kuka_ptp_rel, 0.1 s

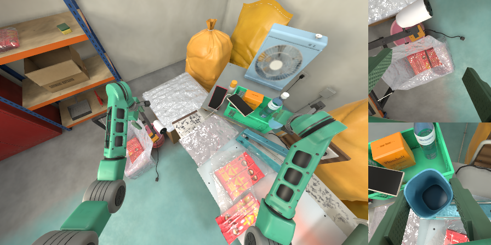R joints 10 -1 41 84 141 102 -22, 601 -373 273, 60 -24 -76, -37 -93 0, 54. L joints 10 21 10 79 129 138 -141, 543 325 126, 5 -3 -100, -98 -21 -4, 104. Torso joints 299. Base. Camera 262 12 761, 43 8 -90, 19 -98 0

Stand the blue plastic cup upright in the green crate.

R: PTP_REL {A1 -0.01, A2 0.21, A3 -0.03, A4 -0.17, A5 0.02, A6 -0.06, A7 0.05}
R: GRIP(44.8)
L: PTP_REL {A1 -0.03, A2 0.22, A3 -0.06, A4 -0.18, A5 0.10, A6 -0.12, A7 0.12}
SET_base({forward 4.7, left -1.0, turn_left 0.92})
